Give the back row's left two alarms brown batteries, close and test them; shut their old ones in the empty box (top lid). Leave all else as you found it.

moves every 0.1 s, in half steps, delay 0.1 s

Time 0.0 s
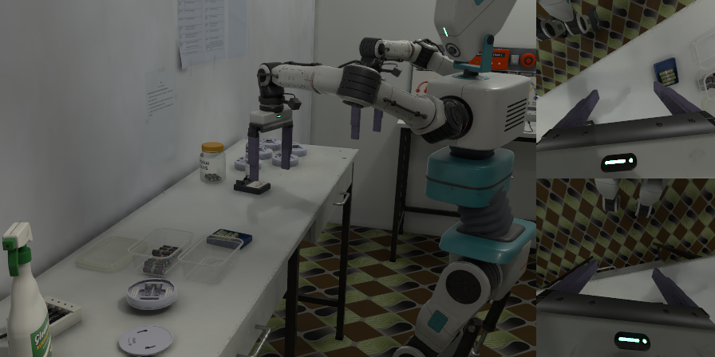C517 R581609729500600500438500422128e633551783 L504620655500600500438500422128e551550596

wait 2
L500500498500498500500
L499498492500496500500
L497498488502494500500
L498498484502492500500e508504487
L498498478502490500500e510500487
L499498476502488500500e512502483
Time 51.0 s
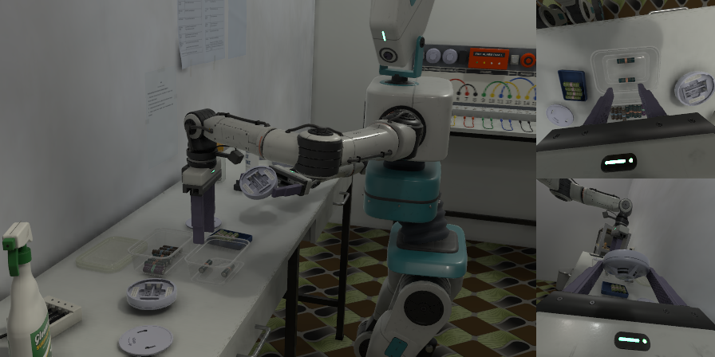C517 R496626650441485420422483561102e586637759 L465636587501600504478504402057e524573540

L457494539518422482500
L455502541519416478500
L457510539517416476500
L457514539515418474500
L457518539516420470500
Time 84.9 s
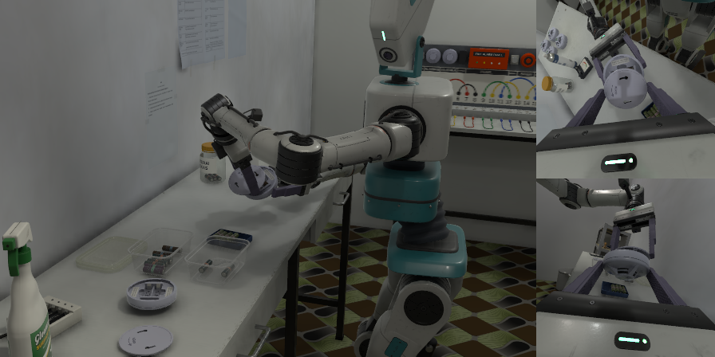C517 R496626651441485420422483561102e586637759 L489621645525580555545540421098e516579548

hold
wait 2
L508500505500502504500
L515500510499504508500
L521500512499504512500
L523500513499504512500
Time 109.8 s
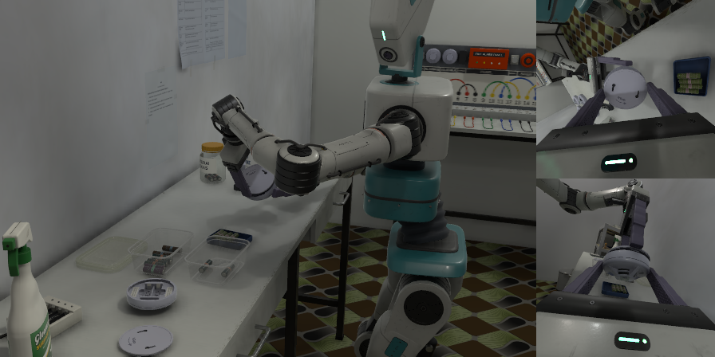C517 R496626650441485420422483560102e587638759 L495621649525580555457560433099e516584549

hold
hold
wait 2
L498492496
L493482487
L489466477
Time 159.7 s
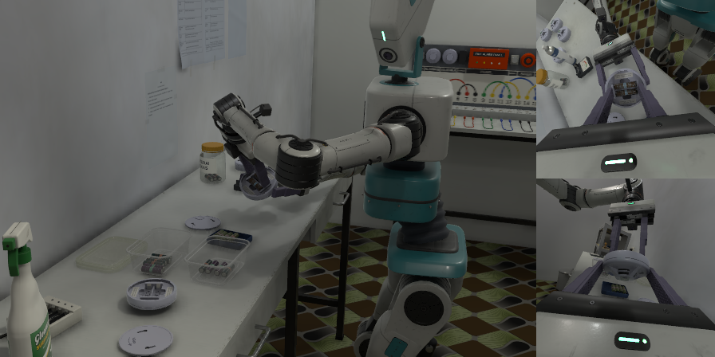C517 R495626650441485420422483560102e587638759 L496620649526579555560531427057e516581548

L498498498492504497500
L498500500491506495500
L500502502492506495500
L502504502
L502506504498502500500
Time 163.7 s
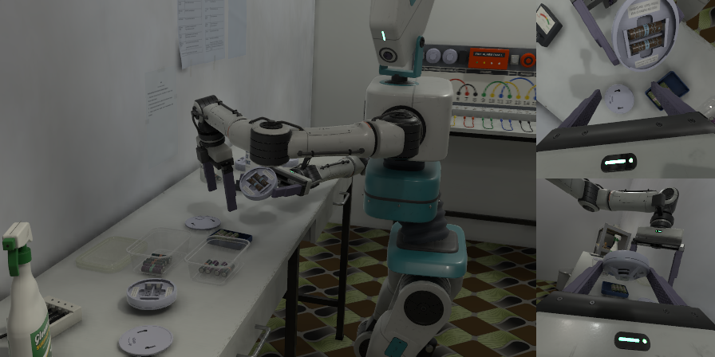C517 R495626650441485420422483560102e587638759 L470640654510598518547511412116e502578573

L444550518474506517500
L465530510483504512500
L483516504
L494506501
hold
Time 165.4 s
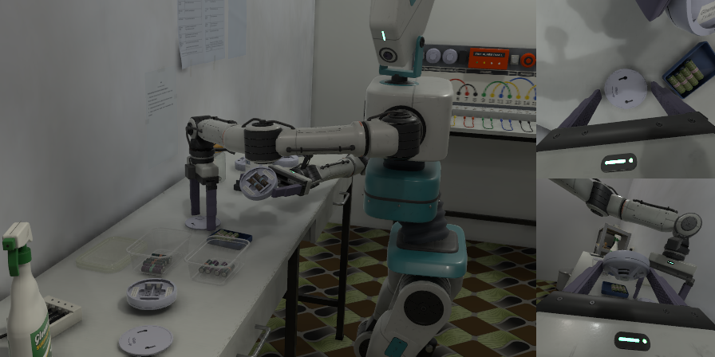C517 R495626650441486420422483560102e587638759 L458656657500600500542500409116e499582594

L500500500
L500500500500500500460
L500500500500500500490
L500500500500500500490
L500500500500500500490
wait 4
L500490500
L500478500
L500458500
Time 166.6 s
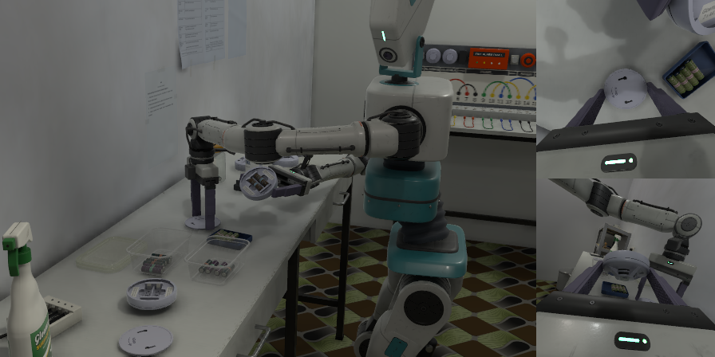C517 R495626650441486420422483560102e587638759 L458656657500600500542500409098e499582594

L500444498e498468496
Re502498498 L502432498e501462494
L508428499504500498500e501464488
L519422494511500493500
L531416489521502488500
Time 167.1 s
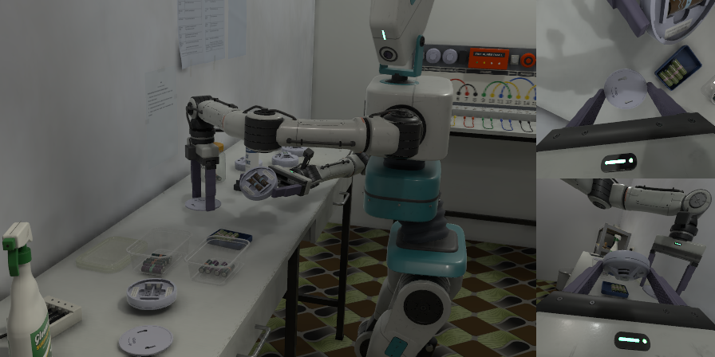C517 R495626650441486420422483560102e587638759 L459640657500600501542501409098e499574592

L544410483530502485500
L555410478536502482500
L565426473538502480500
L572456472540502480500e534522399
L576496468540502480500e544538394
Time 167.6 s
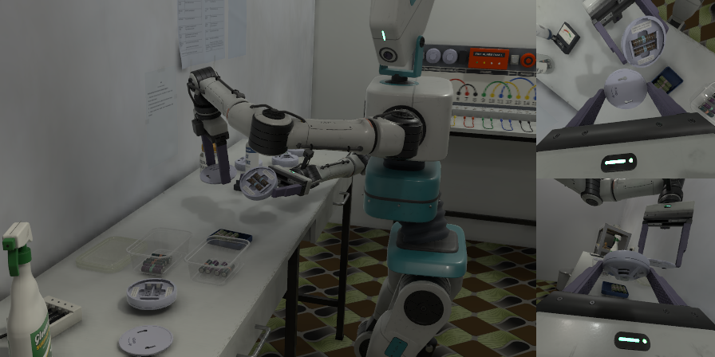C517 R496626650441485420422483560102e587638759 L472618652512595529542521412098e503572572

L574526468536502480500e554548399
L557532474528502485500
L536524484517502490500
L517512494
L506504499502500498500
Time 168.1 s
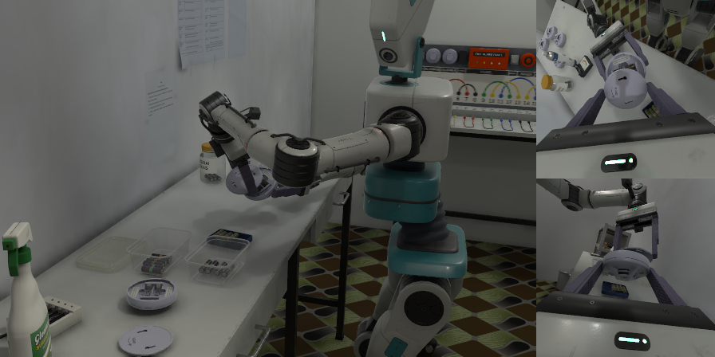C517 R496626650441486420422483560102e587638759 L488621645525580554545540420098e515582550

hold
hold
L500502500
hold
hold
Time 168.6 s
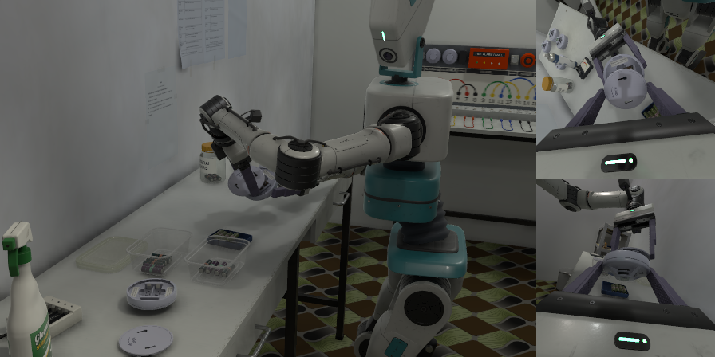C517 R495626650441486420422483560102e587638759 L488621645525579555546541421098e516582549

hold
L509500505500502504500
L517500510499504508500
L521498512499504512500
L523498513499504512500
L521502512501504510500
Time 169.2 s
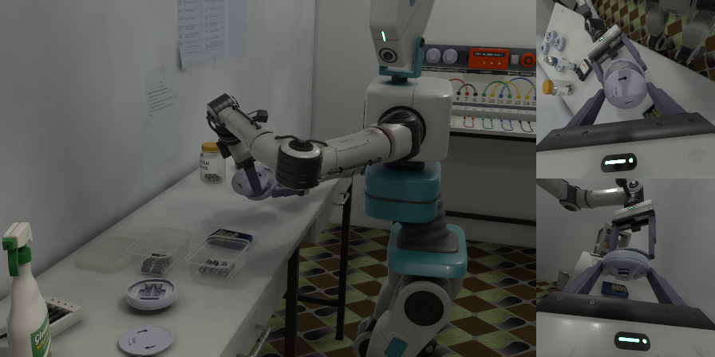C517 R495626650441485420422483560102e587638759 L491621647522581554542542420098e516582548

L517504510501504510500
L509506507501506508500
L506506505501506506500
L506502505502508504500
L508498503504508504500
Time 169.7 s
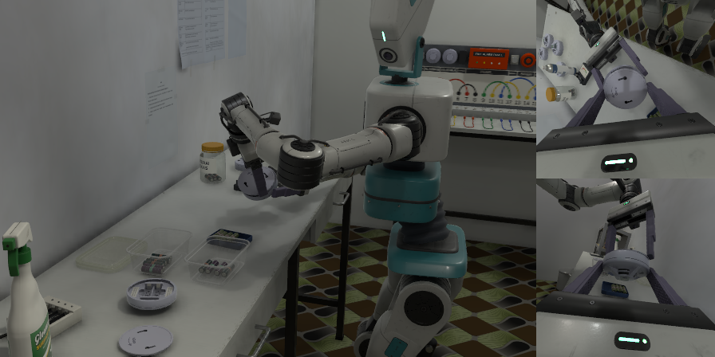C517 R495626650441486420422483560102e587638759 L495622649518583554534546418098e517582547

L508500503504510500500
L506504505506512497500
L503508506507514495500
L503510506506516497500
L503508506509524509500
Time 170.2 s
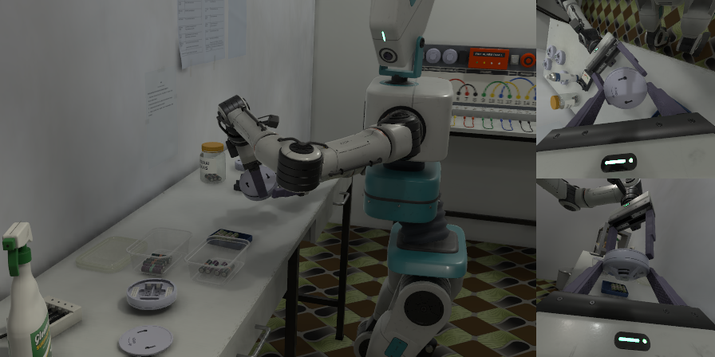C517 R496627651441486420422482561102e587638759 L496623650523580555527549417098e516583548

L502506502509536523500
L504504500516552536500
L502504500521566547500
L502504502524574551500e500510502
L502504502523572549500
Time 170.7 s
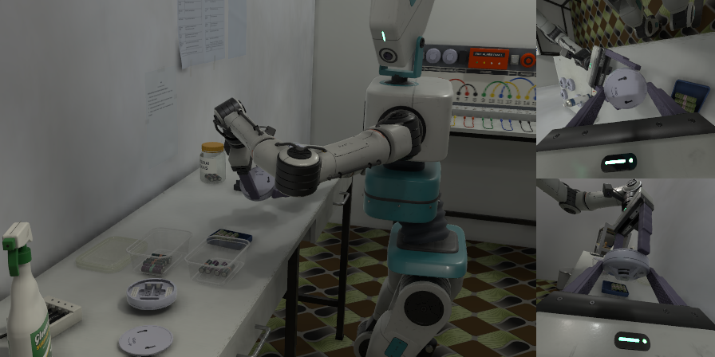C517 R496627651441486420422483560102e587638759 L496623650525579556480560423098e516586549

L502504502518556538500
L502504502511538525500
L502504502508528519500
L504504502508526519500
L506504501510532521500
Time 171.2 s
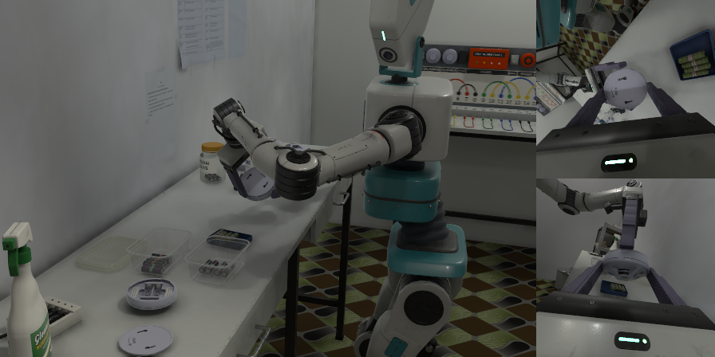C517 R495627651440486421424481562102e588639758 L496623651526579556433556451098e516588550

R500500498498496496500 L500500500498496496500
R502500498
R500498502498494498500
R500500500
hold
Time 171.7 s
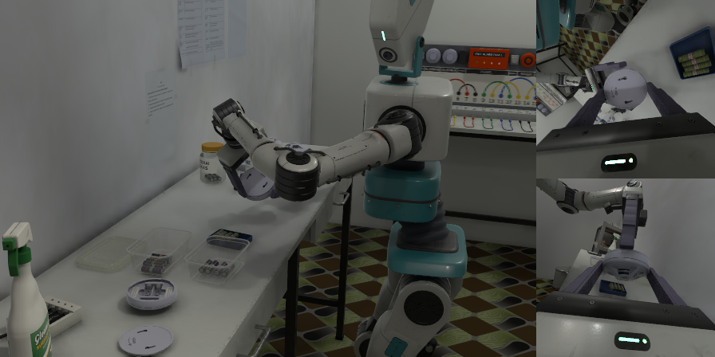C517 R495627651440486421424481562102e588639759 L496623651526579556433556451098e516588550

L500500498500504502500
L500500500503510506500
L502500500503512508500
hold
hold
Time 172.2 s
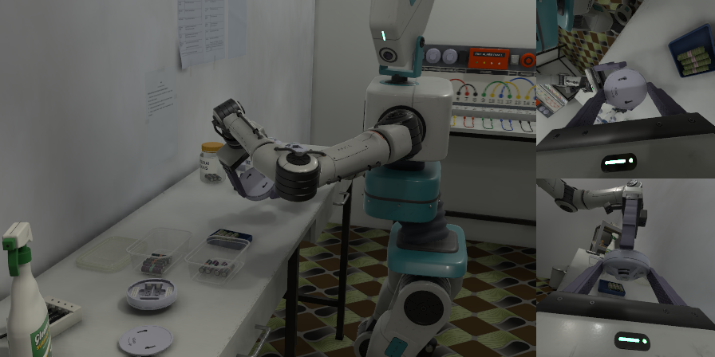C517 R495627651438485423426479563102e589640757 L496623651525579556431555453098e516588550

L502500498502508504500
hold
hold
L502500500502508504518
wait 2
L500498498
L495486489
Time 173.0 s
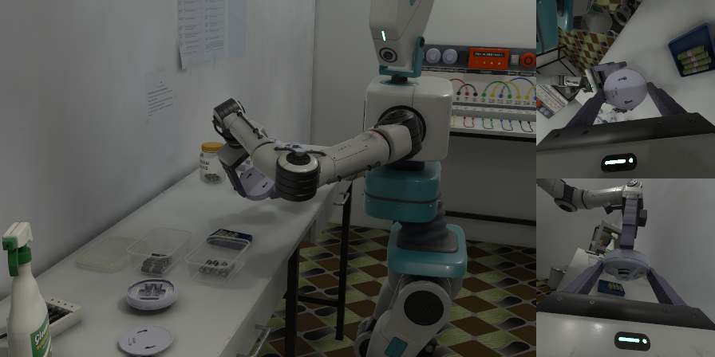C517 R495627651438485423425480563102e589640757 L496623651525579556430555454109e516588550

R502500502 L493474475500502502490
R505500513506502503500 L494476445498502504500
R507498529512504503500 L497486417495502506500
R513498560523506507500 L502500392491504507500
R518498587535508510500 L510512378489504507500
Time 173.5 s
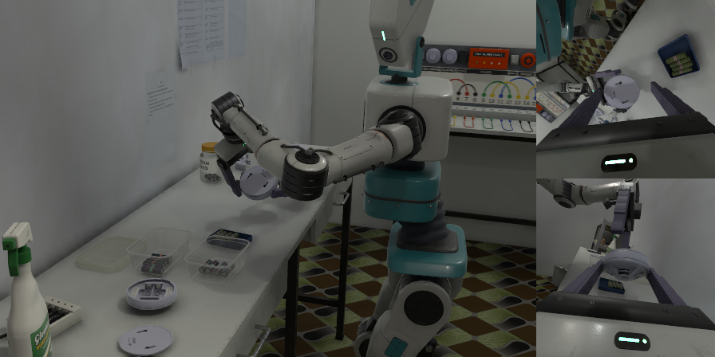C517 R496627654439488422425477562102e589636762 L495619639524581554427552455106e520586544

R524498607541510511500 L510516374487504507500
R525498618545510511500 L510516372487504507500
R525498622547508511500 L510516372487506507500
R525496618547506511500 L510516378487506507500
R519496595537504508500 L507512402489504507500
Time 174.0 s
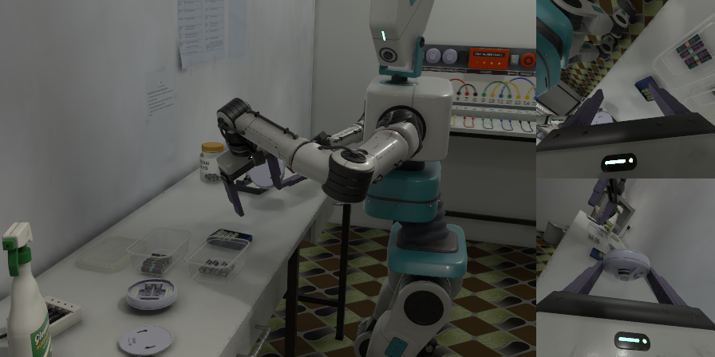C517 R502627683432512427434447553102e600608785 L497623605520587545422542454106e540581529

R514498570527502507500 L504508428491502505500
R512500558524502505500 L503508442494502503500
R512500556524502505500 L505508442494502503500
R512498554522500504500 L505508442494502503500
R510498551520500504500 L504508446494502503500
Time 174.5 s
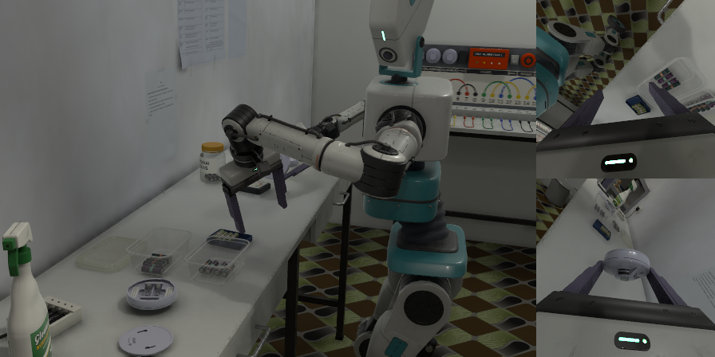C517 R506626703429527435439430537102e611586791 L499625584517591538419535453106e553577523

R508498553520502504500 L504506448494502503500
R510498553522502502500 L504506448
R512498554524500503500 L504506444496502502500
R516498576532500506500 L505510422491504505500e533496492
R522498607542500507500e575506478 L508514392487504507500
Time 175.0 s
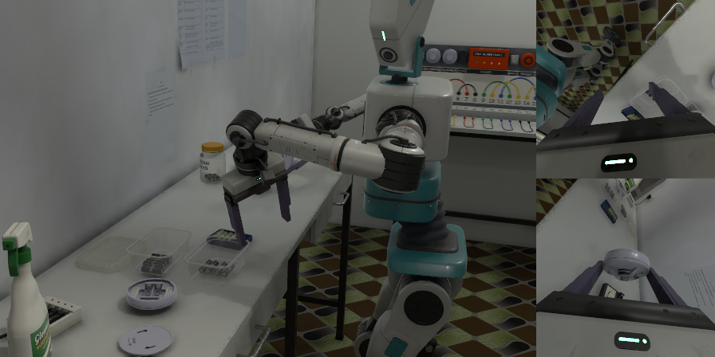C517 R509626718428537441442422523102e622580790 L500627570515593534417531453106e560574521

R526496624550498506500e575512474 L510514376487504507500
R528494626552498506500e561514475 L510516372487504507500
R524496627552496506500e547510479 L506516372487504509500
R524498627550494504500e532508483 L508516372487506507500
R514502626550494502500e515508492 L508514372487506507500
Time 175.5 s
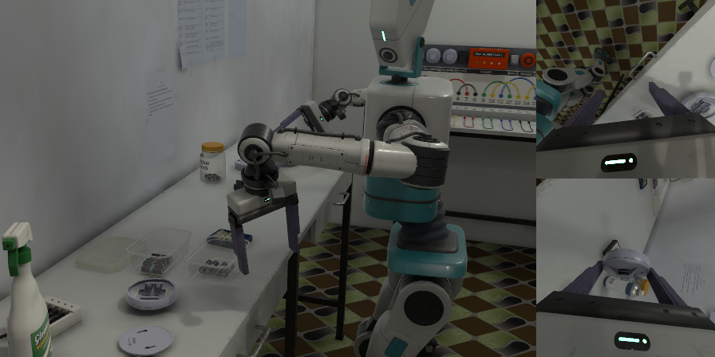C517 R516625750426555460446417485102e640583784 L503631538510597523414520454106e571572520

R502508623552494502500 L508514372485506506500
R488518621552494500500 L508514372485504506500
R474526620553492498500 L508514372485504508500
R464530621553492496500 L506516372485506508500
R458532620551492496500 L506516372485506506500
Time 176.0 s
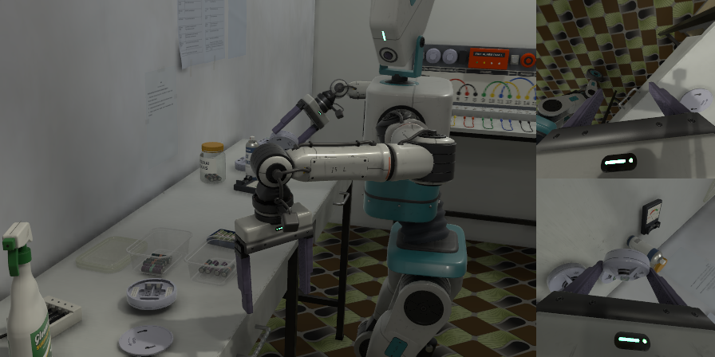C517 R515629783428567485449433445102e638582785 L506635503505599512410510457106e573570520

R455534618551490496500 L506514380487504507500
R455534618551490494500 L504512390487504507500
R457534618551492492500 L503508416489504505500
R457532618551492492500 L500506448492502503500
R458536608547492491500 L497504475
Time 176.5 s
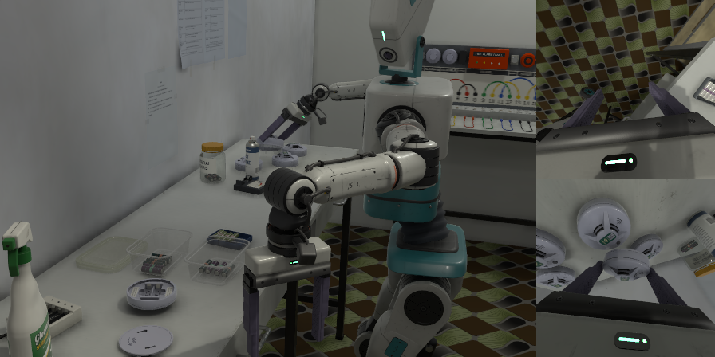C517 R503638816432572512453469417102e622579790 L509638473500600502408501460106e566573521

R463540594541492491500e429496506 L497502492e498500502
R475546564529494493500 Le498506498
R487548529
R495544506504500500500
R496530500502500500518
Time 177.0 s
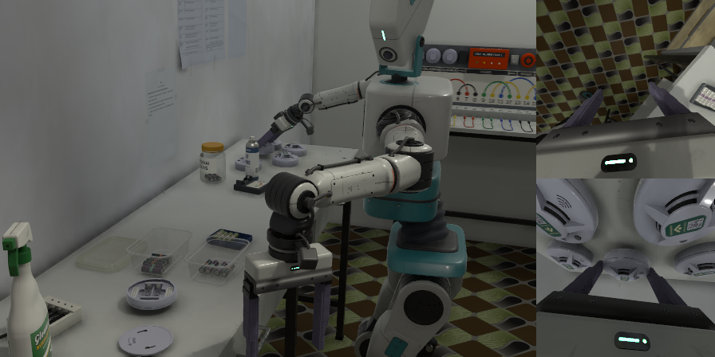C517 R496650837436570530457499410102e606579791 L508638470499600500408499460106e564574521

R498516498
hold
hold
hold
hold
R500492500
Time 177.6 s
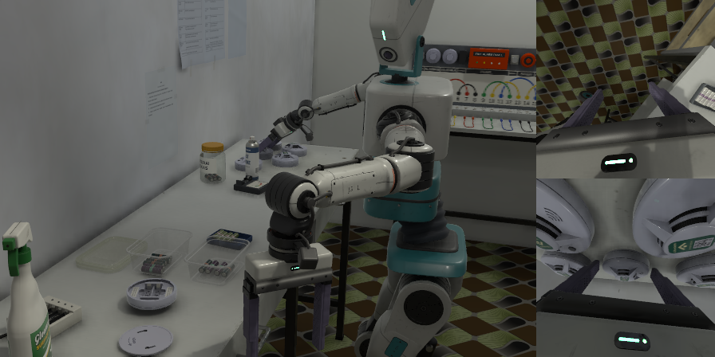C517 R495654837435570531457500410120e605580791 L508638470499600500408499460106e564574521

R500480500500500500460
R498466500498502500460
R496458500496504498460
R488462501493512491500
R481472504487524487460
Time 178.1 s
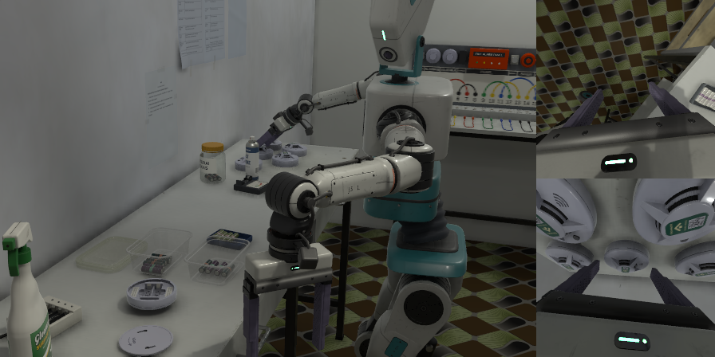C517 R495647837436571531455499411109e606579791 L508638470499600500408499460106e564574521

R473484507482536482460
R467494506478546477460
R467498504483546476460
R473498503488542479471
R484498502491532487500
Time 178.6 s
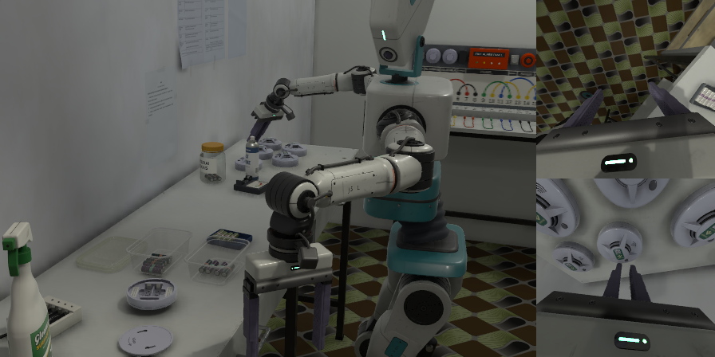C517 R488643838462585536428496431008e584575787 L508638470499600500408499460106e564574521

R490498501497518492500
R498500502498508496500
hold
R500500502
hold
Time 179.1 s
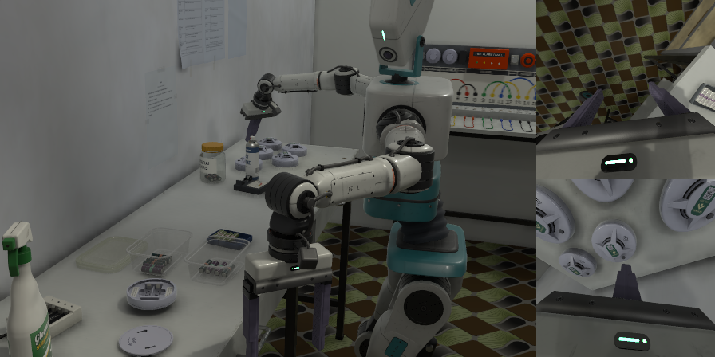C517 R486643838474589537417500444000e571575782 L508638470499600500408499460106e564574521

R498500500
hold
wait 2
R500512502
R498524502
R498530502
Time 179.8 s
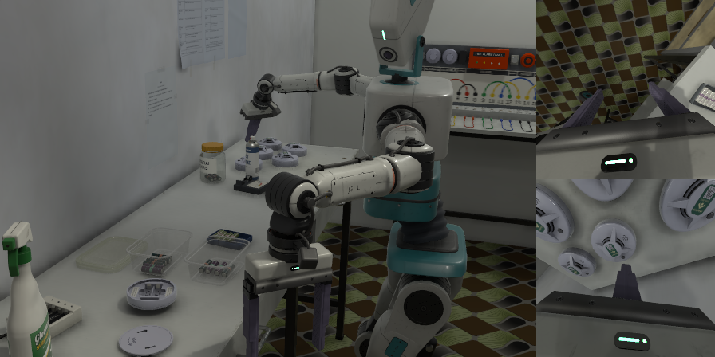C517 R485644838474589537417500444000e571575782 L508638470499600500408499460106e564574521

R498528502
R500522500
R500516500
R500516500
hold
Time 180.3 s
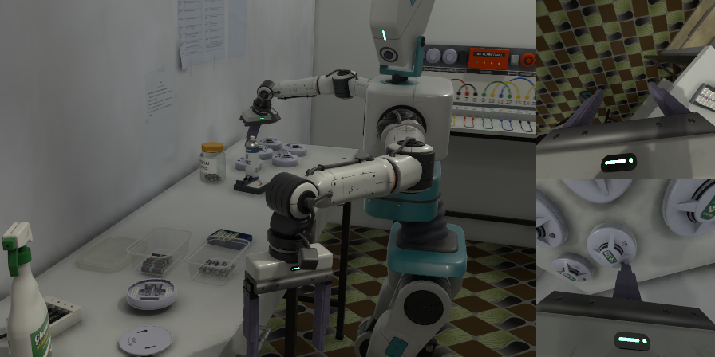C517 R485649839474589538417499444000e569578781 L508639469499600500408499460106e564574521

hold
hold
hold
hold
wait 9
R500504500
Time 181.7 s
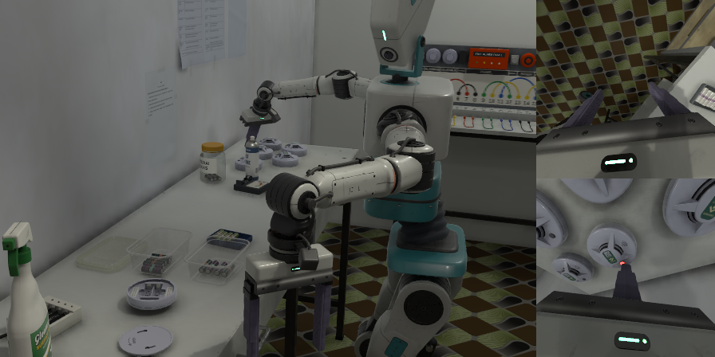C517 R485649839474589538417500444000e569578781 L508639469499600500408499460106e564574521

R502492498500500500540e504486502
R505472494500500500540
R514452485498500500540
R534442470498500500540
R552444451500500500540
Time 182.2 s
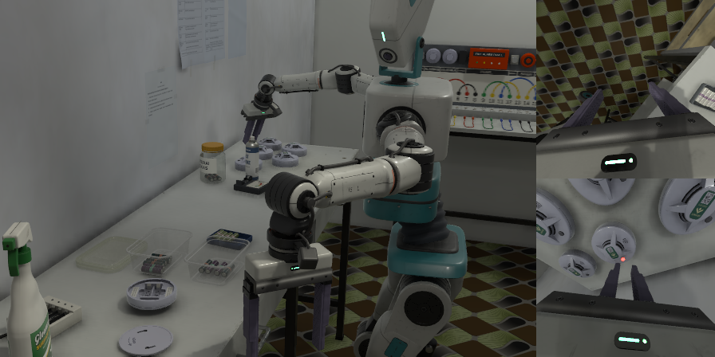C517 R487642836474589537417500444036e572574783 L508638470499600500408499460106e564574521

R565446439500500500540
R568448433500500500540
R565454437498500500540
R556462446498500500523
R540472462
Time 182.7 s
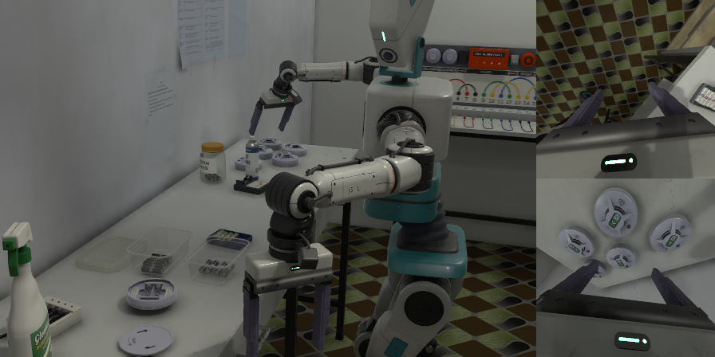C517 R504628820473589538418499443128e595568790 L508638470499600500408499460106e564574521

R523482476
R509492489
hold
hold
hold
B498500494
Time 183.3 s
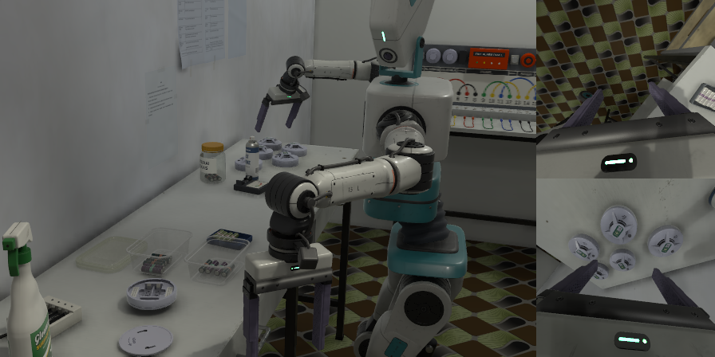C517 R509625816474589537418499443128e602568790 L508638470499600500408499460106e564574521

B494500483
B490500471
R506500501 L500498502 B486501459
B482501449
R502500500500502500500 L498500502 B479501441
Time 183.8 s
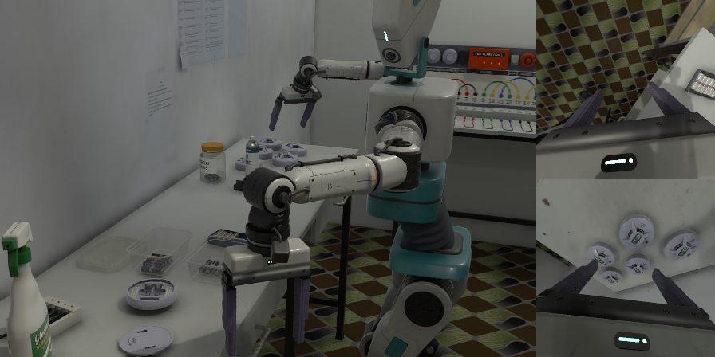C517 R526625822477589539413499450128e617569789 L498638477499600500405499468106e557574523

R502500502 B476501434
L498500502 B475502428
R502500500 B474502424
B473502422
B473502423
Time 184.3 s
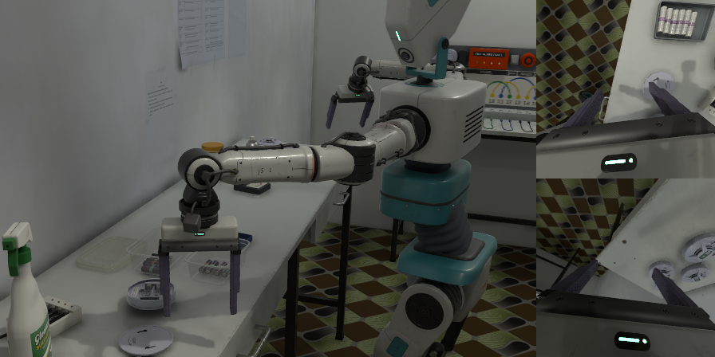C517 R584625832488589544403499475128e663569776 L468638505499600500400499493106e538574534

B474502425
B476501430
B478501436
B480501444
L500500498 B483501452
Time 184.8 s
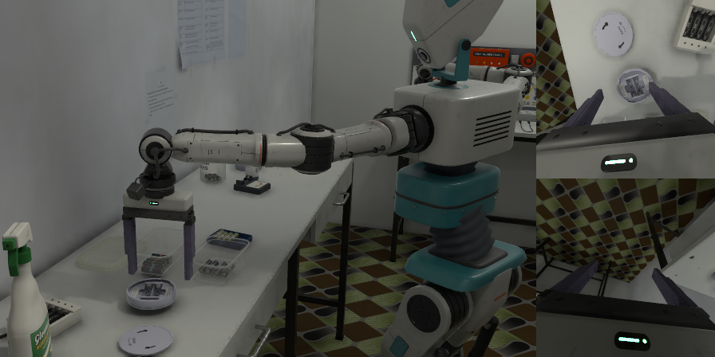C517 R646625825500589546400499502128e707569750 L446638543499600500402499520106e521574552

R498500500 B487501463
R496500500 L500502498 B491500474
B496500487
R496500502 L500500496 B503500496
B514500500
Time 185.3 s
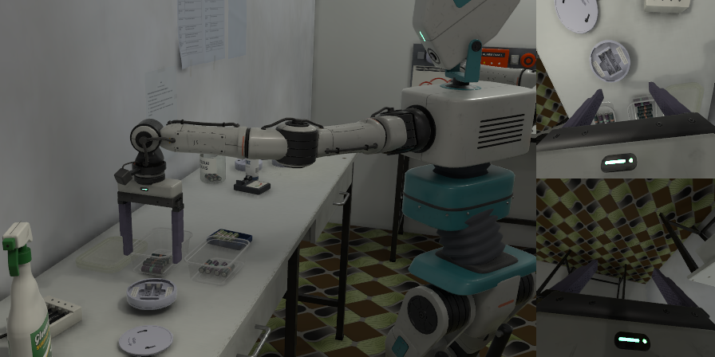C517 R674625816506589545401499514128e725569735 L440638561499600500405499532106e515574561

B528500501
B542500500
B552500500
B557500500
B558500500
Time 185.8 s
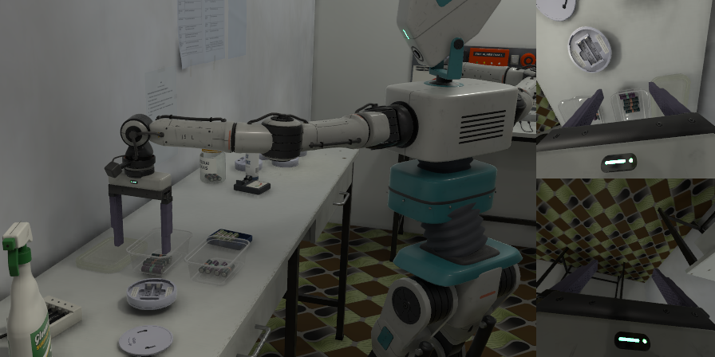C517 R664625831506589545401499514128e715568749 L431638574499600500405499532106e506574575

R500500500500498500500 B555500499
B548500500
R502500498500500500500 B538500500
B524500500
B509500500
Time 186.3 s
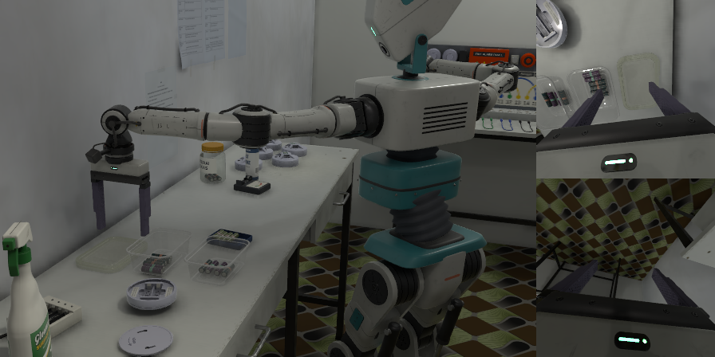C517 R648625854506589545401500514128e700568773 L415638598499600500405500532106e491574598

hold
hold
hold
hold
hold
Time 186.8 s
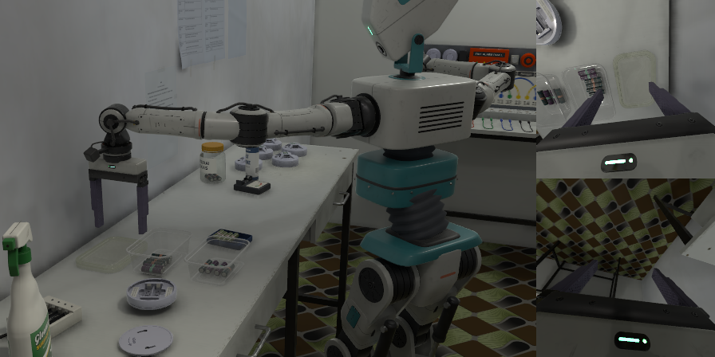C517 R648625856506589545401500514128e699568774 L414638599499600500405499532106e490574600

hold
L494502503500500500517
L485506508500502500500
L480508514
L476508513500504500500
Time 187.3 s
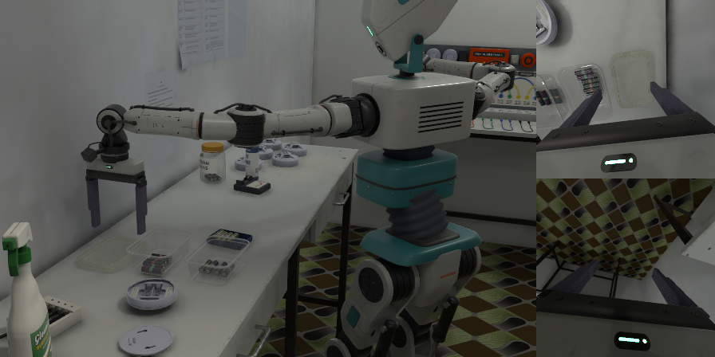C517 R648625856506589545401500514128e699568775 L412639601499600500406499533122e488575602

L474508515500504500500
L476512515
L483522510498502500500
L489532505
L498534500
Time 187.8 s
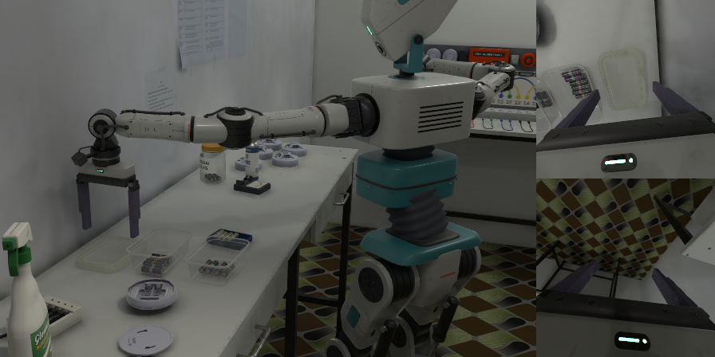C517 R648625856506589545401500514128e699568775 L407643604500600500407500535123e482579612

L504532498500500500500
L509526495
L511520495
L513514495
L510510497
